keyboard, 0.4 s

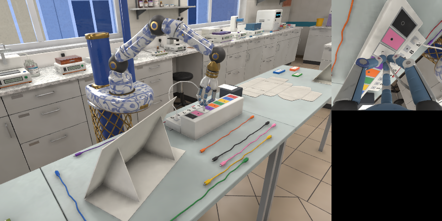R 177 443 1019, -20 98 8, -70 -20 69, 3, tips 0 -10 146, 8 5 147, -9 4 148. Base. Camera 593, -2 42 91, 100 4 0

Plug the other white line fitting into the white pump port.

> f1 l1 x3 thumb 0 -4 1 index -1 -1 -1 middle 4 -2 -1
